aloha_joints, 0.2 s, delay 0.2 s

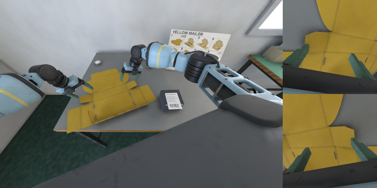R joints 102 22 -87 58 97 -68 30, 653 -121 80, 9 36 -93, 4 -93 -36, 100. L joints 99 31 -81 67 91 -69 35, 639 172 81, 12 -35 -93, 3 -93 35, 100. Torso joints 435. Base. Head -21 52. Camera 168 -27 539, 57 -22 -79, -36 -93 0
[1.725, 0.539, -1.408, 1.165, 1.592, -1.212, 0.618, 0.91, 1.788, 0.388, -1.515, 1.008, 1.694, -1.179, 0.532, 0.91, 0.435, 0.000, 0.000, 0.000, -0.372, 0.913]

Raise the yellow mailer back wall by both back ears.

[1.620, 0.628, -1.387, 1.217, 1.623, -1.020, 0.550, 0.85, 1.694, 0.486, -1.503, 1.082, 1.727, -0.986, 0.479, 0.86, 0.435, 0.000, 0.000, 0.000, -0.372, 0.913]
